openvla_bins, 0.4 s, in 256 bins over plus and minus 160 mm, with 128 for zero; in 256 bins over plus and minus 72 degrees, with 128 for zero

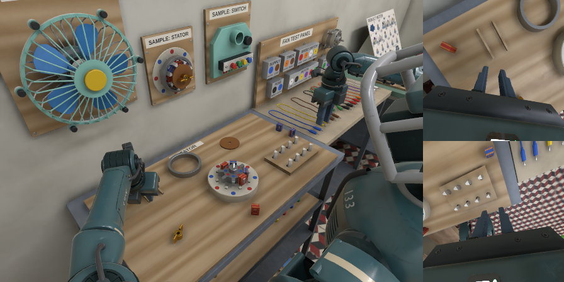R 374 -71 910, 1 81 59, 83 -34 44, 24. L -186 153 747, 2 50 87, 100 -2 -1, 24. Base. Camera 642, -1 -81 -59

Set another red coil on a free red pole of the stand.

128 128 128 128 128 128 56 58 131 131 139 144 138 56 128 128 128
